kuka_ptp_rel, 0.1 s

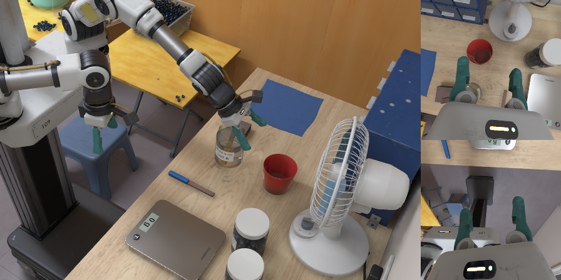R joints 65 55 103 108 127 -89 -151, 420 -150 282, 0 1 -100, 30 -95 0, 72. L joints -22 43 -16 75 -16 24 22, 685 108 221, 67 15 -73, 0 -98 -19, 72. Torso joints 748. Camera 998 -700 1069, -33 61 -72, 85 52 5

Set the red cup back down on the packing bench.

END
